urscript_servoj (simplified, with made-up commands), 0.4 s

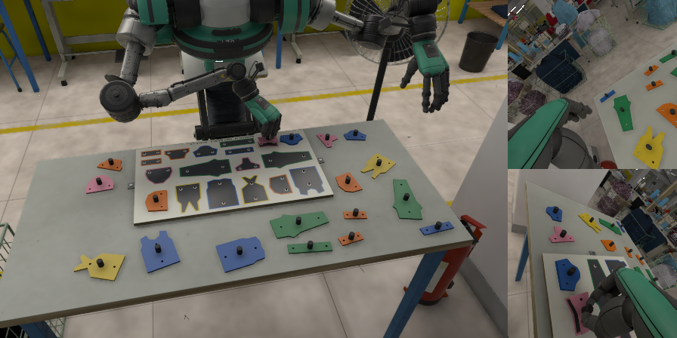R joints 65 26 -87 130 27 -78 54, 315 90 35, 1 0 -100, 69 72 0, 3, tips 15 33 124, 16 57 125, 7 45 63, -10 43 56, -22 42 51. L joints 13 65 28 114 65 -91 15, 466 448 227, -1 -1 -100, -100 -8 1, 96, tips 15 12 123, 21 -106 124, 4 -106 125, -12 -107 122, -28 -104 102. Torso joints 198. Base. Camera 1261 -135 783, -72 14 -68, 19 98 0
right: servoj([1.1307, 0.4456, -1.5173, 2.2667, 0.4692, -1.3646, 0.9472])
right: rq_move(248)
right: set_thumb([0.015, 0.033, 0.124])
right: set_index([0.016, 0.057, 0.125])
right: set_middle([0.007, 0.045, 0.063])
right: set_ring([-0.010, 0.043, 0.056])
right: set_little([-0.022, 0.042, 0.051])
left: servoj([0.2186, 1.1290, 0.4826, 1.9921, 1.1351, -1.5805, 0.2587])
left: rq_move(0)
left: set_thumb([0.015, 0.012, 0.123])
left: set_index([0.021, -0.106, 0.124])
left: set_middle([0.004, -0.106, 0.125])
left: set_ring([-0.012, -0.107, 0.122])
left: set_little([-0.028, -0.104, 0.102])
set_torso([0.198])
set_base([0.000, 0.000, 0.0000])

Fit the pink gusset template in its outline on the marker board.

right: servoj([1.1215, 0.4380, -1.5196, 2.2678, 0.4492, -1.3849, 0.9724])
right: rq_move(255)
right: set_thumb([0.017, 0.043, 0.121])
right: set_index([0.018, 0.048, 0.122])
right: set_middle([0.007, 0.044, 0.063])
right: set_ring([-0.010, 0.044, 0.056])
right: set_little([-0.022, 0.042, 0.050])
set_base([0.000, 0.000, -0.0001])
